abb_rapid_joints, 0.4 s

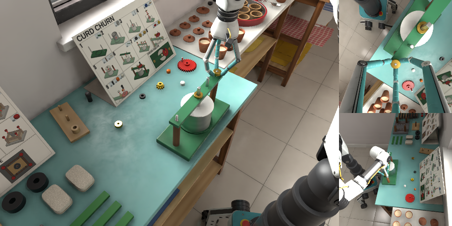R joints 65 96 -68 129 -91 85 -125, 299 -372 973, 0 0 -100, 92 -38 0, 24, tips 0 -19 199, 17 9 199, -15 9 200. Torso joints 392. Base. Camera 370 333 1556, 9 -64 -76, -99 -14 0
MoveAbsJ [64.7,96.2,-68.0,128.7,-90.7,85.3,-124.6], vmax, fine, tool0;
g_MoveTo 24.2;
Set_thumb [0.0,-18.7,198.8];
Set_index [17.0,9.1,199.3];
Set_middle [-14.8,9.5,199.6];
Set_torso [392.2];
Set_base [0.0,0.0,0.0];

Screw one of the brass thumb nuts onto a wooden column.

MoveAbsJ [67.4,96.2,-70.5,128.7,-90.6,85.4,-67.4], vmax, fine, tool0;
g_MoveTo 9.0;
Set_thumb [0.0,-10.5,196.6];
Set_index [3.6,3.9,195.2];
Set_middle [-2.9,1.5,195.6];
Set_base [0.0,-0.2,0.0];
